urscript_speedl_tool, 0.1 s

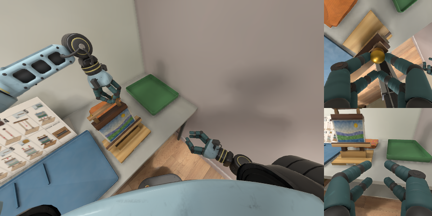R 141 529 199, -78 21 59, 61 0 80, 22, tips 19 -19 131, 19 19 131, -19 19 131, -19 -19 131. L -223 372 325, 18 97 -14, 98 -17 11, 20, tips 18 17 130, 19 -19 131, -19 -6 127, -19 5 127. Base. Camera 695, 0 81 59, 100 0 0

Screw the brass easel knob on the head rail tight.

speedl(in_tool([0.000, 0.000, 0.000, 0.00, 0.00, 0.00]), a=5) # right
rq_move(204) # right
set_thumb([0.000, 0.000, 0.000]) # right
set_index([0.000, 0.000, 0.000]) # right
set_middle([0.000, 0.000, 0.000]) # right
set_ring([0.000, 0.000, 0.000]) # right
speedl(in_tool([-0.001, -0.042, 0.006, 0.03, -0.01, 2.27]), a=5) # left
rq_move(244) # left
set_thumb([0.000, 0.010, 0.010]) # left
set_index([0.000, -0.011, 0.010]) # left
set_middle([0.000, -0.012, 0.003]) # left
set_ring([0.000, 0.011, 0.003]) # left
set_base([0.000, 0.000, 0.00])
